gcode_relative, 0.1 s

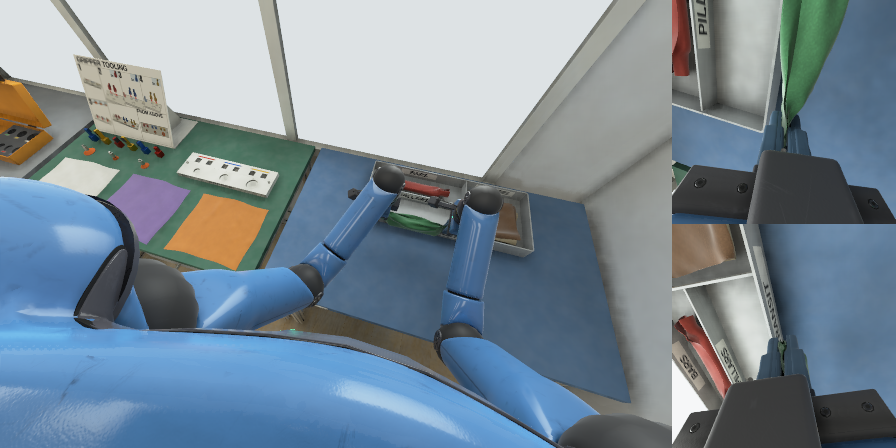R 572 -201 116, 24 0 -97, -97 0 -24, 8. L 572 16 116, 24 0 -97, -97 0 -24, 7. Base. Camera 96 20 805, 49 15 -86, 29 -96 0

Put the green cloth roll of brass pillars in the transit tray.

T1 G91 G1 X7.4 Y-0.9 Z0.7 A0.0 B0.0 C0.0 S7.4
T2 G91 G1 X7.7 Y-1.4 Z1.3 A0.0 B0.0 C0.0 S6.9
